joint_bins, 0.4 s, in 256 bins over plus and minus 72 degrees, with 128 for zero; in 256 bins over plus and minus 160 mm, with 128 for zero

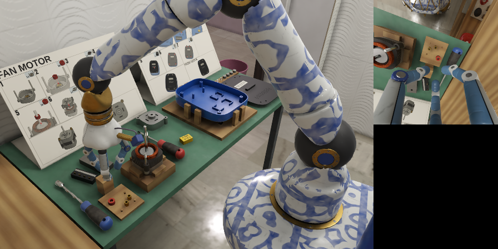R joints -10 29 8 101 -6 51 -43, 506 134 123, 0 -1 -100, 43 90 -1, 28, tips 0 -22 147, 19 11 147, -19 11 146. Torso joints 514. Base. Camera 81 585 682, 35 -73 -58, -90 -44 1

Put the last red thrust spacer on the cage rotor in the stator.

129 139 131 131 123 114 116 50 128 128 128 128 128 128 128 128 128 128 128 128 128
